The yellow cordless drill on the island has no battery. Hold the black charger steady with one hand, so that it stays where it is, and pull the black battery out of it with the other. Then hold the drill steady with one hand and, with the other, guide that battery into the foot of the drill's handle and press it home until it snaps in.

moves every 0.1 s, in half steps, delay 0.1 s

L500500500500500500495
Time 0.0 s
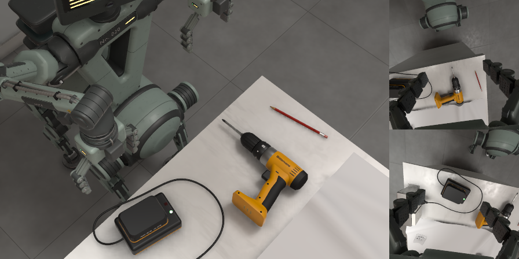C560 R458768379500600500568500573116e393746418 L509768468500600500568500573116e517734548

R500504500499500498500 L497502495499496503500
R503508501496502497500 L496506487499490507485
R503512501496504496500 L491512473498482514500
R504514500493504495500 L489518459496472520472
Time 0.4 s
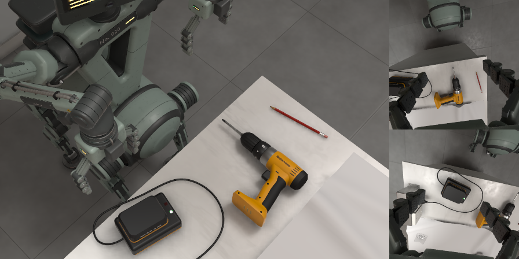C560 R459769380501600498569500572116e392746418 L508769466496600500564503577116e518734547

R506520499492504493500 L484524450496464524500
R507526501491506491500 L482526442495460527470e507508474
R507528501488508490500 L481528438495458529500e509508478
R507530501488508490500 L481528438495458529484e515512481
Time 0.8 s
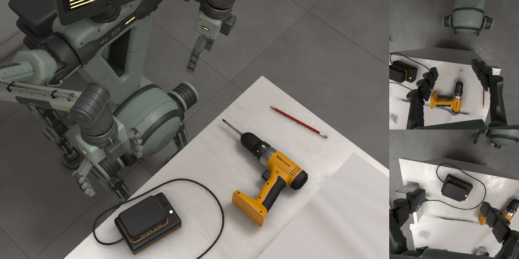C560 R460774380507599491572501569116e386747418 L504774454479597493539515591074e520736541

R507532501488508488500 L481528440495458529500e527520482
R509534500488508488500 L481526440495458529479e536526487
R509534500486508489500 L481526440495458529500e529522490
R510534502485508487500 L483526439493458530480e520516495
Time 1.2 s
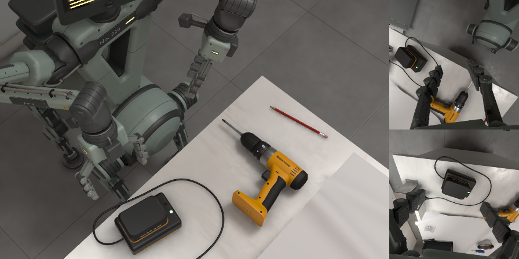C560 R462781380514597481576502565116e378750418 L500780441462590480503523597050e525740537

R509536500487508487500 L482526437493458530500e516512496
R510538497488508488500 L483526439495458529481e512510496
R512540496488508490500 L483526439495458529500e510508497
R512540496488506490500 L483526439495456529486
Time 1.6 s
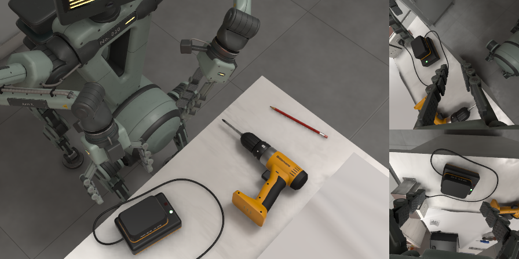C560 R464789380521593469581501559116e372753418 L496786427451579463467523592025e528743535

R511540495488506490500 L482528437495456529500
R512544492489506492500 L480532436492458529482
R512538492492504493500 L481538434492458529500
R508528494496502496500 L480544432495458529500
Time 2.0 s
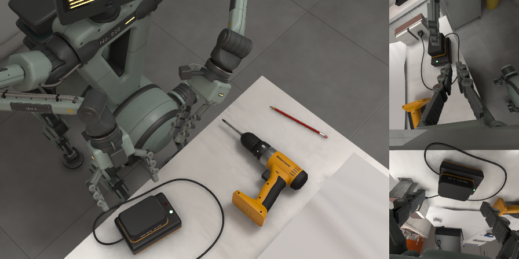C560 R467799378526588460583501555116e368756417 L492792413451566443435515575005e530745533

R505520493 L479550435495460527500e491506464
R505518493499502498500 L480552441495466522500e489508461
R503514496 L484544454496476515500e494510465
R500506500499500498500 L489532470496484511500e496510473
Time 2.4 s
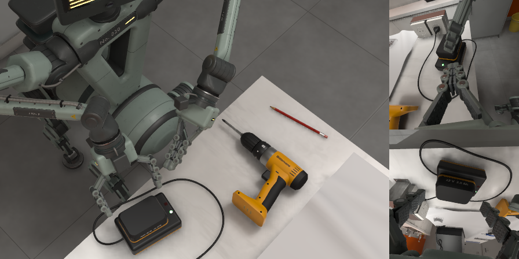C560 R468803377527587458584500554116e368758415 L488803399457555429416503554000e528747525

R500500500 L492516484498490505500e497506486
Le500504496
L500500500
hold
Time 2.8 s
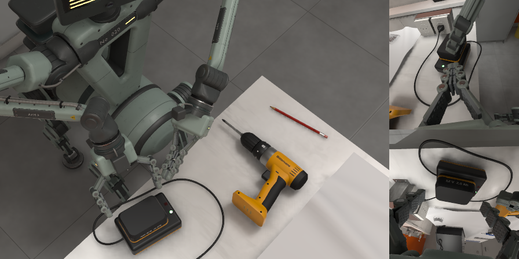C560 R468804377528587458584499554116e368758415 L487806396459553426412500548000e528748521

L500500500
R503508496 L496508493
R506520490 L492520484
R511530486 L485534474
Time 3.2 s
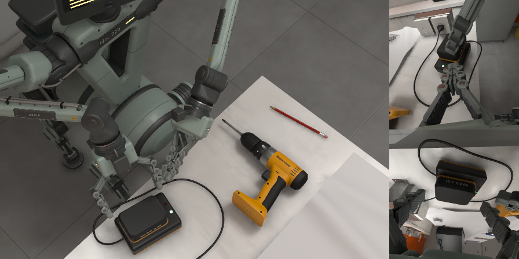C560 R469805376528587458584499554116e368759415 L486808395459553426412500548000e528749520

R512536483 L482544469
R512538483 L485544474
R512536483 L493536486
R511530486 L497526495
